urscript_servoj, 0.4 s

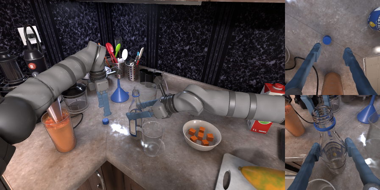R joints 87 56 -93 115 -124 33 -164, 610 -102 135, 58 63 -51, 74 -67 0, 62. L joints 91 -2 -80 34 -137 117 105, 698 26 105, 2 -2 -100, -95 -31 -2, 57. Camera 108 -19 538, 82 -18 -54, -22 -98 0
servoj([1.5136, 0.9820, -1.6244, 2.0116, -2.1628, 0.5779, -2.8550]) # right
rq_move(127) # right
servoj([1.5908, -0.0300, -1.3885, 0.6001, -2.3904, 2.0382, 1.8252]) # left
rq_move(137) # left

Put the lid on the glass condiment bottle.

servoj([1.5142, 0.9832, -1.6247, 2.0120, -2.1600, 0.5778, -2.8569]) # right
rq_move(146) # right
servoj([1.5863, -0.0899, -1.3836, 0.4471, -2.3897, 1.9703, 1.7674]) # left
